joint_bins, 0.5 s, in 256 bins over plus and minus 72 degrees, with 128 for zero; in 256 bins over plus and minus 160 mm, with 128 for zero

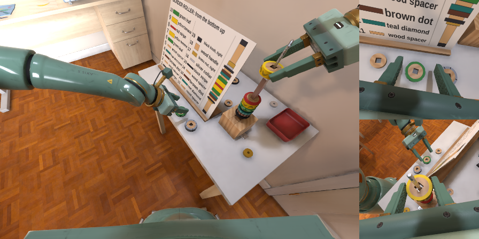R joints 66 64 -22 117 -99 104 -64, 479 -235 977, 12 70 -71, 99 -17 0, 49. L joints 111 26 -121 106 58 -23 -131, 552 -23 760, 30 -64 -71, -91 -42 0, 62. Torso joints 168. Base. Camera 217 -3 1184, 53 -2 -85, -5 -100 0

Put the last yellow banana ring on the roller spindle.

107 131 130 131 128 112 124 90 128 128 128 128 128 128 128 144 128 128 128 128
